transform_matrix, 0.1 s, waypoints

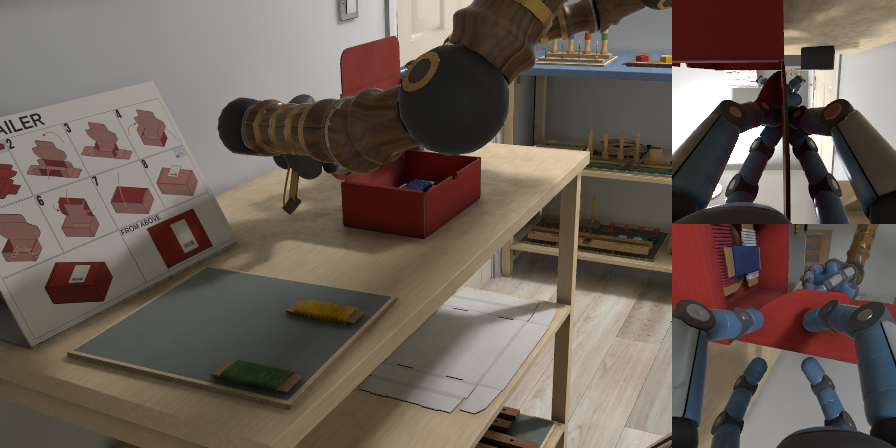R 603 -143 145, 1 95 -31, 71 21 67, 65, tips 0 -43 179, 41 -1 178, 1 42 179, -42 0 179. L 612 71 144, 0 -95 -31, 71 22 -67, 2, tips 0 10 176, 11 0 176, 1 -11 176, -10 0 177. Base. Camera -83 1254 485, 49 -81 -33, -86 -51 -5
right matrix: -0.705 0.709 0.008 0.603 0.223 0.211 0.952 -0.143 0.673 0.673 -0.307 0.145; gripper: 0.065; thumb: 0.000 -0.043 0.179; index: 0.041 -0.001 0.178; middle: 0.001 0.042 0.179; ring: -0.042 0.000 0.179
left matrix: -0.700 0.714 -0.003 0.612 0.224 0.216 -0.950 0.071 -0.678 -0.666 -0.311 0.144; gripper: 0.002; thumb: 0.000 0.010 0.176; index: 0.011 0.000 0.176; middle: 0.001 -0.011 0.176; ring: -0.010 0.000 0.177
base: 0.000 0.000 0.000

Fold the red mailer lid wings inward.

right matrix: -0.705 0.709 0.011 0.601 0.227 0.210 0.951 -0.142 0.672 0.673 -0.309 0.145; gripper: 0.059; thumb: 0.000 -0.039 0.179; index: 0.040 0.000 0.179; middle: 0.000 0.037 0.179; ring: -0.038 0.000 0.179
left matrix: -0.700 0.714 -0.003 0.611 0.224 0.216 -0.950 0.069 -0.678 -0.666 -0.311 0.145; gripper: 0.000; thumb: 0.000 -0.015 0.156; index: -0.022 0.006 0.150; middle: -0.004 0.023 0.149; ring: 0.027 -0.004 0.146
